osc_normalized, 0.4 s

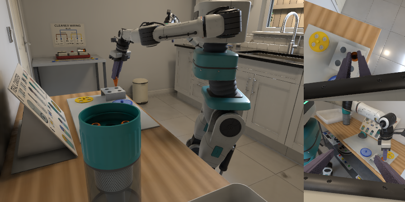R 314 -262 336, 19 85 -48, 97 -24 -4, 128. L 585 -127 129, 30 -16 -94, -48 -88 0, 18. Camera 261 1101 429, 8 -94 -34, -100 -9 1

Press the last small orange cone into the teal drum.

[0.000, 0.000, 0.000, 0.000, 0.000, 0.000, -1.00, -0.103, 0.448, 0.307, 0.002, 0.007, 0.318, 1.00]
